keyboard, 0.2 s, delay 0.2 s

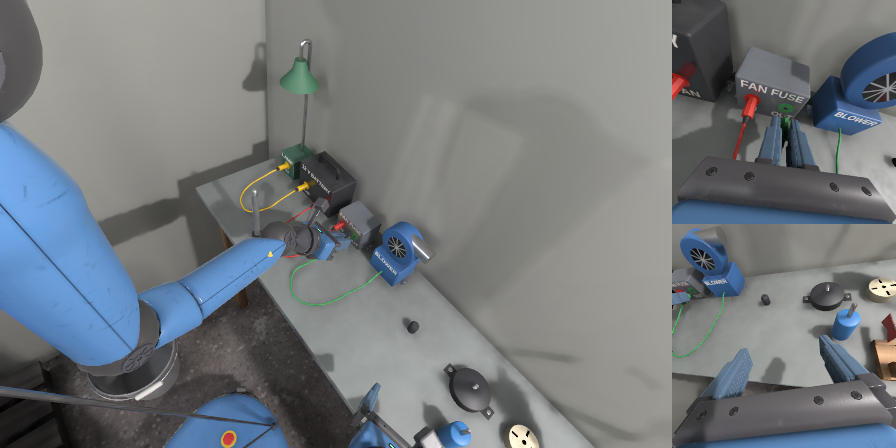R 194 624 94, 45 64 63, 78 6 -62, 94. L 112 682 494, 69 57 45, 62 -14 -77, 13. Camera 1554, 11 77 62, 99 -14 0

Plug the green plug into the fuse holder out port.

L> d3 w2 x13
